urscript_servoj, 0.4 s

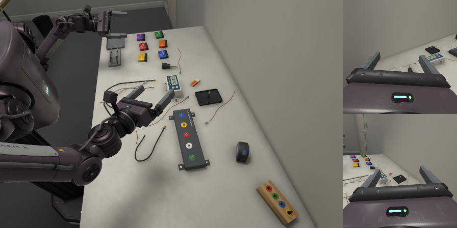R joints 4 138 -47 141 56 2 -101, 458 -247 300, 83 55 -6, 54 -78 30, 110. L joints -17 34 35 138 -44 -13 -142, 500 272 267, 93 -36 -7, -36 -84 -40, 110. Torso joints 646. Base. Camera 346 -647 709, 23 58 -78, 91 -41 -3
servoj([0.0666, 2.4025, -0.8121, 2.4641, 0.9715, 0.0317, -1.7575]) # right
rq_move(0) # right
servoj([-0.2991, 0.5848, 0.6136, 2.4135, -0.7679, -0.2281, -2.4818]) # left
rq_move(0) # left
set_torso([0.646])
set_base([0.000, 0.000, 0.0000])

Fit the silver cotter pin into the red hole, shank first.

servoj([0.1599, 2.2318, -0.8283, 2.3655, 0.8154, -0.0341, -1.7672]) # right
servoj([-0.2991, 0.5846, 0.6132, 2.4135, -0.7674, -0.2285, -2.4830]) # left
set_base([0.000, 0.000, 0.0001])
